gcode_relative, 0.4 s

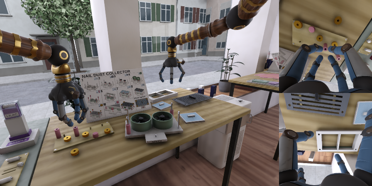R 779 -516 134, 0 0 -100, 68 73 0, 111, tips 0 -65 179, 146 0 158, 0 66 179, -146 0 158. L 629 221 93, 0 0 -100, -86 51 -1, 32, tips 0 26 178, 26 0 179, 0 -26 179, -26 0 179. Base. Camera 8 219 378, 83 -47 -31, -51 -86 -6

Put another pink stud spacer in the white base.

T1 G91 G1 X0.0 Y0.0 Z0.0 A0.0 B0.0 C0.0 S112.4
T2 G91 G1 X0.1 Y0.0 Z-30.3 A0.0 B0.0 C0.0 S29.1
T2 M100 (thumb) 0.0 -2.1 0.0
T2 M100 (index) -3.1 0.0 0.0
T2 M100 (middle) 0.0 3.1 0.0
T2 M100 (ring) 3.1 0.0 0.0
